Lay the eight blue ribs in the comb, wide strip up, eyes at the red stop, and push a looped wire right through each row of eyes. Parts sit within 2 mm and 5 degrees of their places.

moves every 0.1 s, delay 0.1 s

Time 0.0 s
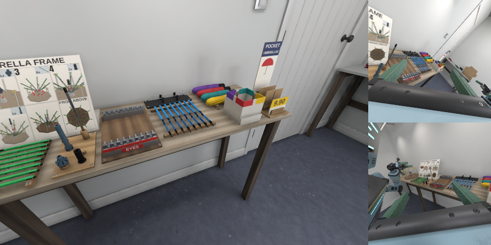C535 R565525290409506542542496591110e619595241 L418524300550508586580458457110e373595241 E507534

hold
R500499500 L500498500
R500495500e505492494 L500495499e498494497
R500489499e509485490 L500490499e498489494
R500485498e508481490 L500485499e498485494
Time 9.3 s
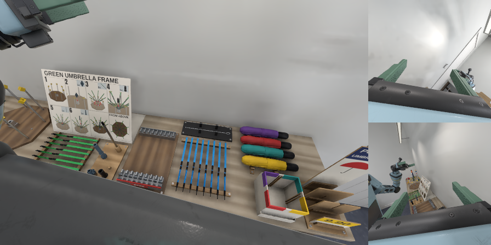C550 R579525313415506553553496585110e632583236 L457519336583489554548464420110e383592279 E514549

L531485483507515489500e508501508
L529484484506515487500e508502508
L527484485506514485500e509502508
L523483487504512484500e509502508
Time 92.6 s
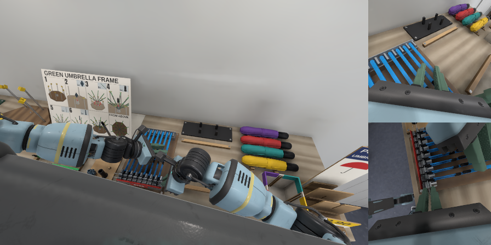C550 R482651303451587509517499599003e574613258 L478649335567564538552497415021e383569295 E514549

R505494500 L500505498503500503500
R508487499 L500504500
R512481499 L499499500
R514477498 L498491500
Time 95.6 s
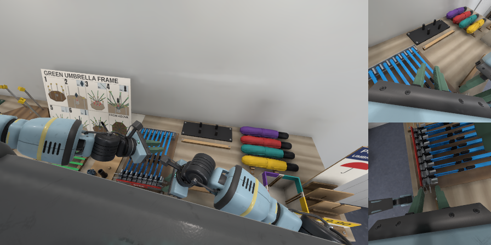C550 R483654301447584510516499599029e577615254 L475639333565565541552502415021e378561293 E514549

hold
R500500501
hold
hold
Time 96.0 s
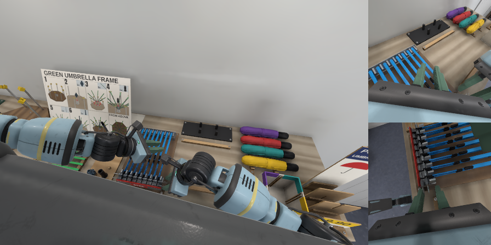C550 R483654302447584510516499599029e576614255 L475639333565565541552502415021e378561293 E514549

hold
R500500498
R500500496
R503496495
R507489495
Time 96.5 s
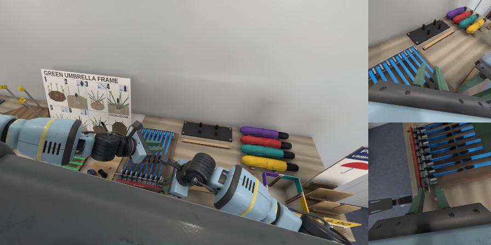C550 R483654301447584510516499599029e577615254 L475639333565565541552502415021e378561293 E514549

R512481497
R514477497
R513480498
R509486499
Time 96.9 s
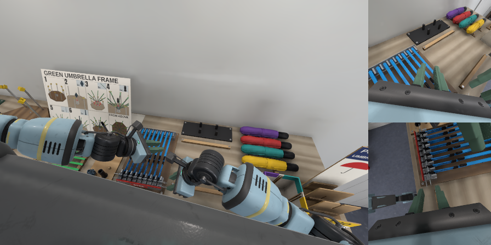C550 R489645300447584510517499599029e582613254 L475639333565565541552502415021e378561293 E514549

R505493499
hold
R500500500
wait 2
R504493495500500500540 L499493496500500500540
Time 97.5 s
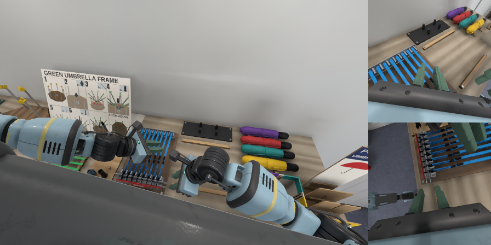C550 R490643299447584510517499599029e584612255 L475639333565565541552502415021e378561293 E514549

R509486490500500500540 L498485491500500500540
R513480487500500500540 L497478487500500500540
R515477484500500500527 L497475484500500500534
R515475483 L498473484
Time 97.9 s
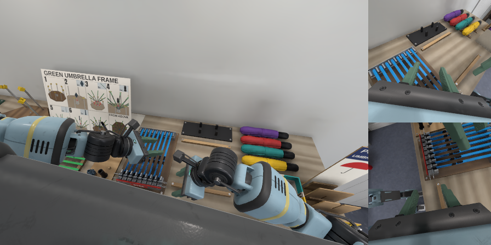C550 R495636295447584510517499599064e588611254 L474631328564565541552502415058e376557291 E514549

R515476484 L498474485
R512480487 L498479488
R508487490e505499497 L498486492
R504493495 L499493496
